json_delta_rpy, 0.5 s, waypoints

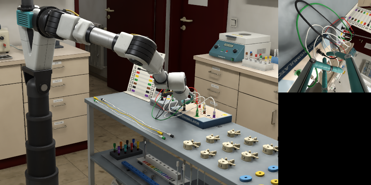R 660 -313 80, 63 47 -61, 59 21 78, 40, tips 0 53 154, 11 7 199, -12 6 199. Base. Camera -837 -1829 763, 60 75 -28, 79 -62 2

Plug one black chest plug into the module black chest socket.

{"arm": {"position": {"x": -36.6, "y": 32.0, "z": 81.2}, "rotation": {"roll": -1.8, "pitch": 11.0, "yaw": -13.7}, "index": {"index_x": 0.8, "index_y": 0.0, "index_z": 0.1}, "middle": {"middle_x": 0.0, "middle_y": 0.7, "middle_z": -0.5}}, "base": {"forward": 0.1, "left": 0.0, "turn_left": 0.0}}
